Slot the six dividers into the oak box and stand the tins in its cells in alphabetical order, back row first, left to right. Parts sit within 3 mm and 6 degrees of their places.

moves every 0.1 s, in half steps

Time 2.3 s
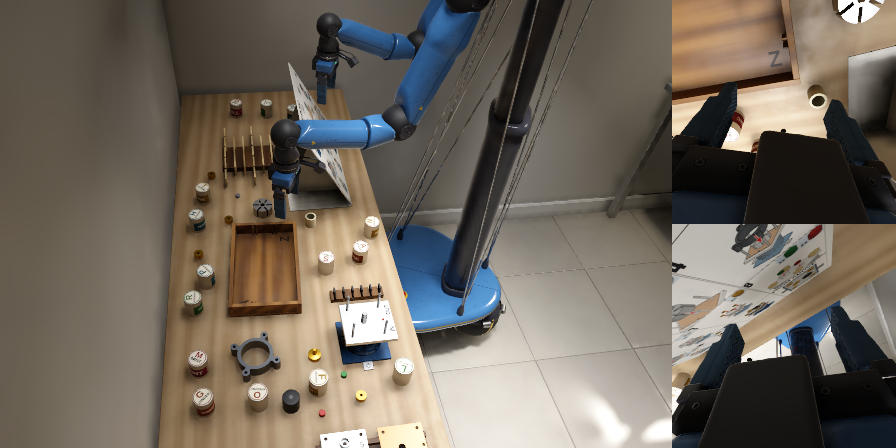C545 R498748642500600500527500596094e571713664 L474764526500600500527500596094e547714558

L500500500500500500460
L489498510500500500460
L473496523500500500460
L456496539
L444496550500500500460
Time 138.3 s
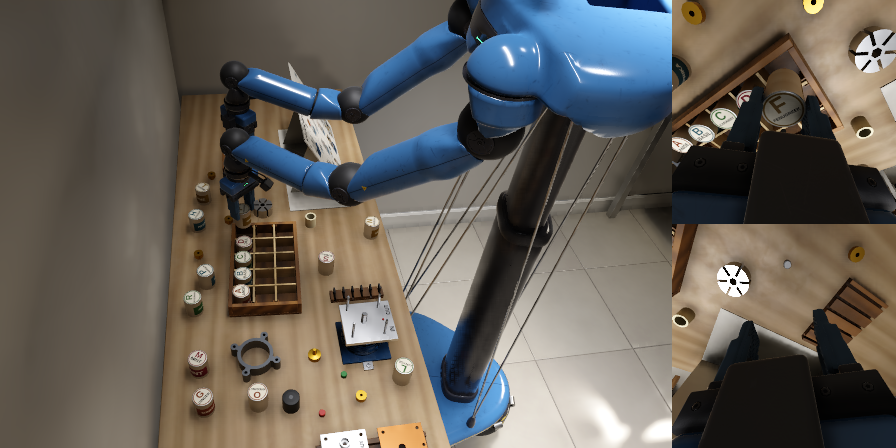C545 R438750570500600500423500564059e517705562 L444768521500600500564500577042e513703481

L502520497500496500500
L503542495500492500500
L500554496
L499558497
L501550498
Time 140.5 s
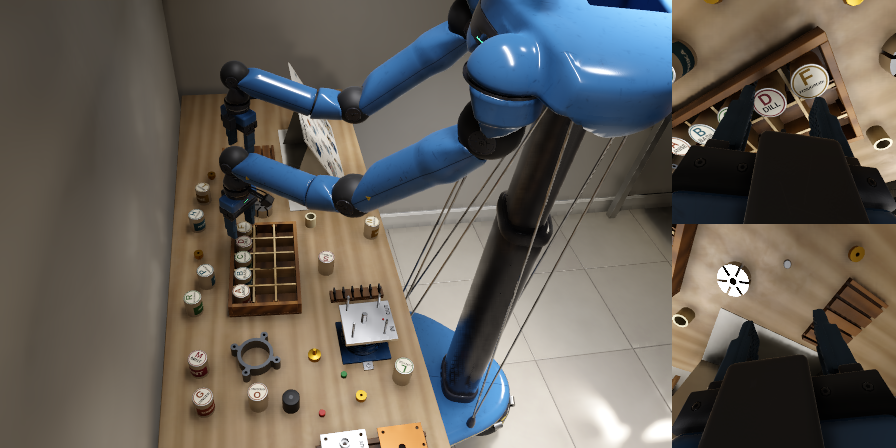C545 R438750570500600500423500564059e517705562 L443774509499600500555500583059e515708474

L496498398500480500500
L495502397498480499500
L495502397498482499500
L496502398498482499500
L495502400500480500500
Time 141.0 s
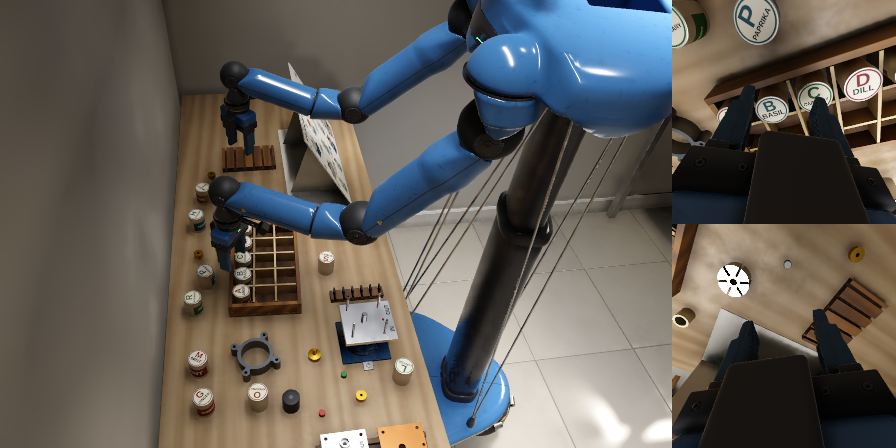C545 R438750570500600500423500564059e517705562 L442774483500600500541500591059e520715461

L495502400500480500500
L496502398500480500500
L496504398498482499500
L493502399498482499500
L492500400499480502500
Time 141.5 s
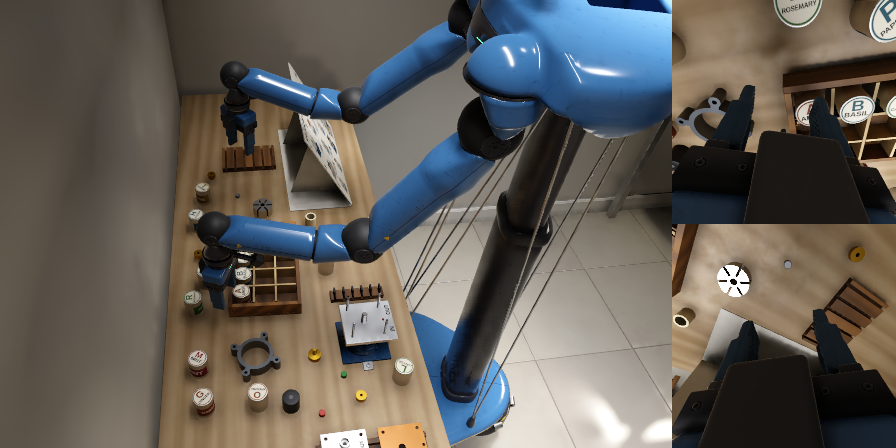C545 R438750570500600500423500564059e517705562 L440775452500600501521499598059e520716450

L495502400499480502500
L497502401500482500500
L495502400500482500500
L493502399498480499500
L493500399498480499500
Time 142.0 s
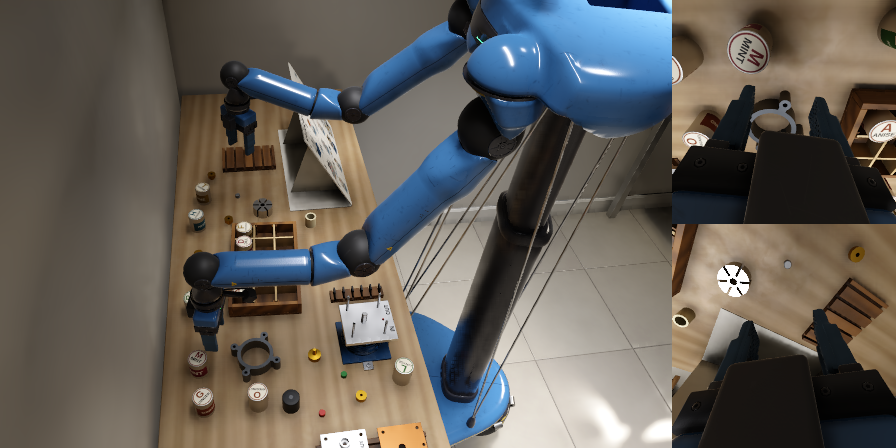C545 R438750570500600500423500564059e517705562 L439776424500600501502499600059e517714438

L495500400499482502500
L496502402499482502500
L496502405498482499500
L497500420498484499500
L497500438499488502500
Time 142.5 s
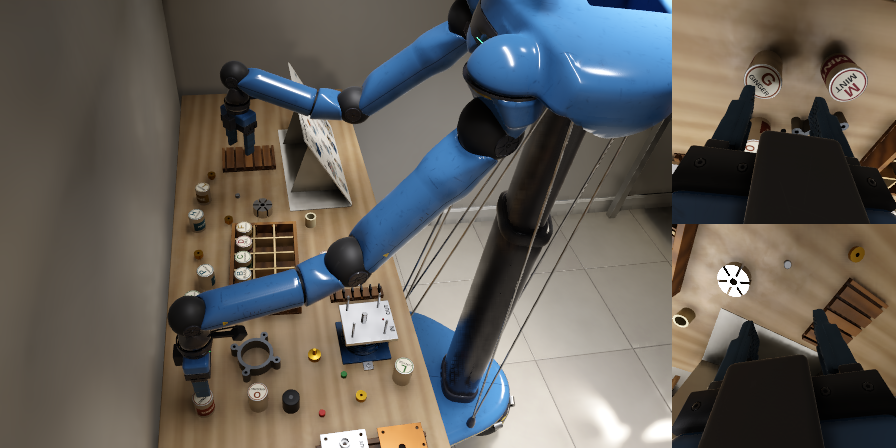C545 R438750570500600500423500564059e517705562 L437776398500600500485500599059e511706426

L498500463499492502500
L500498486
hold
hold
hold
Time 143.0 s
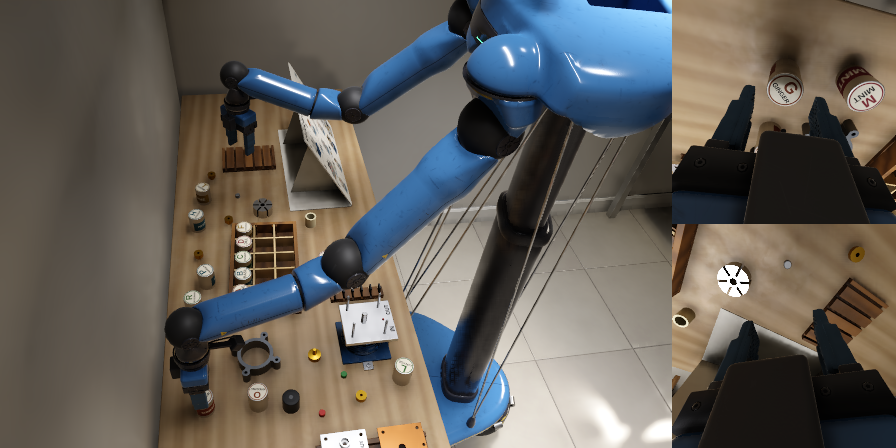C545 R438750570500600500423500564059e517705562 L437776393500600500481500598059e510704423

L500512500500504500500
L499526502501506498500
L499532502500506500500
L499534502
L502530501
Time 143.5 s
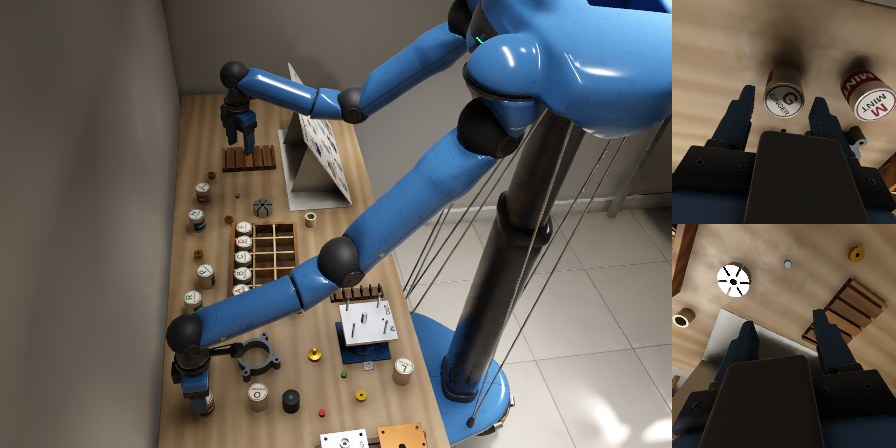C545 R438750570500600500423500564059e517705562 L437782393500600500485500599059e508702423

L502520501500500500500
L502510501
L500502500
hold
L501500498500500500474
hold
L500498500
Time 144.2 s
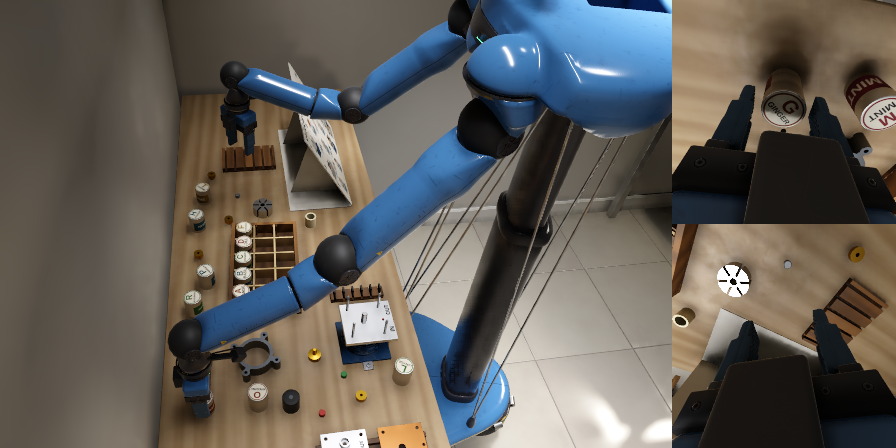C545 R438750570500600500423500564059e517705562 L437786393500600500485500599059e507700422

hold
hold
hold
hold
hold
L500480500
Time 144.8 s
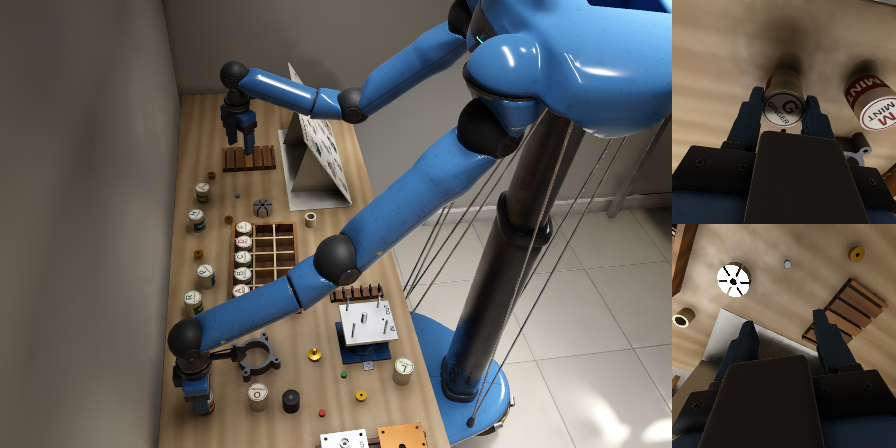C545 R438750570500600500423500564059e517705562 L437786393500600500485500599042e507700422

L500456500
L502436504
L502424511
L507434538
L511452564
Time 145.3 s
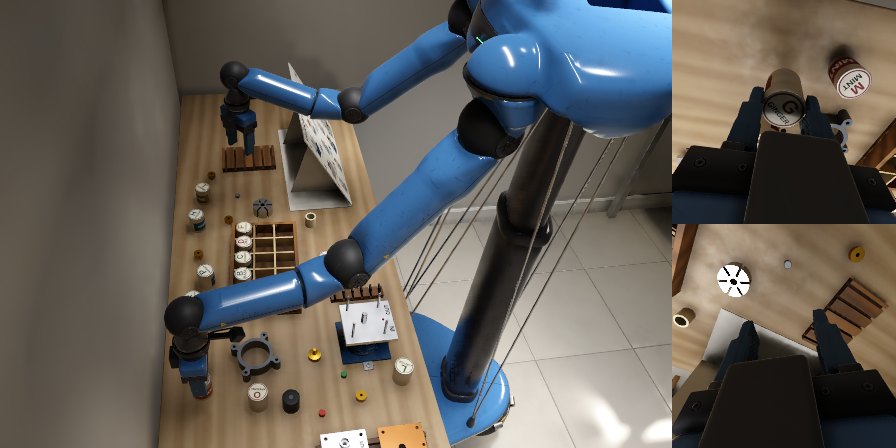C545 R438750570500600500423500564059e517705562 L438770397499600500485500599042e512707426

L514472578
L512488579
L510496563
L508498543
L505500522
